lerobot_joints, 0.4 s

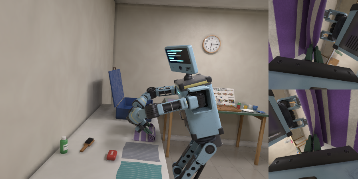R joints 100 14 -116 71 -48 93 -42, 364 -94 53, -79 -1 -62, 62 1 -79, 5. L joints 94 16 -106 72 126 -96 -36, 358 83 54, -79 -2 -61, -61 -1 79, 7. Torso joints 463. Base. Camera 386 1621 662, 8 -98 -16, -99 -9 6
{"right_j1.pos": 99.8, "right_j2.pos": 14.2, "right_j3.pos": -116.0, "right_j4.pos": 71.4, "right_j5.pos": -47.7, "right_j6.pos": 92.8, "right_j7.pos": -42.2, "right_grip.pos": 4, "left_j1.pos": 94.2, "left_j2.pos": 15.9, "left_j3.pos": -106.0, "left_j4.pos": 72.4, "left_j5.pos": 125.7, "left_j6.pos": -95.9, "left_j7.pos": -35.9, "left_grip.pos": 6, "t1.pos": 462.8, "forward.pos": 0.0, "left.pos": 0.0, "turn_left.pos": 0.0}

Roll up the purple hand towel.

{"right_j1.pos": 101.0, "right_j2.pos": 17.1, "right_j3.pos": -117.6, "right_j4.pos": 81.6, "right_j5.pos": -47.5, "right_j6.pos": 87.2, "right_j7.pos": -37.8, "right_grip.pos": 0, "left_j1.pos": 94.5, "left_j2.pos": 19.2, "left_j3.pos": -107.5, "left_j4.pos": 82.5, "left_j5.pos": 125.9, "left_j6.pos": -90.9, "left_j7.pos": -31.3, "left_grip.pos": 0, "t1.pos": 462.6, "forward.pos": -0.1, "left.pos": 0.0, "turn_left.pos": 0.0}
